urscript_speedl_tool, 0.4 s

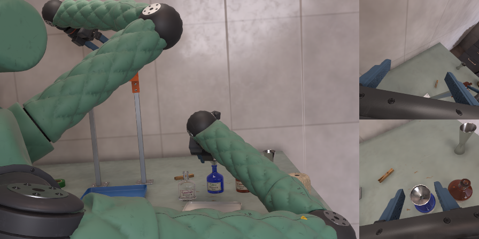R 83 359 1373, 17 65 74, 97 2 -24, 60. L -270 -16 1609, 62 58 52, 65 -1 -76, 110. Camera 465, -1 16 99, 100 7 0

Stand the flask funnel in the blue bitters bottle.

speedl(in_tool([0.007, -0.001, -0.054, 0.00, 0.00, 0.00]), a=5) # right
rq_move(115) # right
speedl(in_tool([0.000, 0.000, 0.000, 0.00, 0.00, 0.00]), a=5) # left
rq_move(0) # left
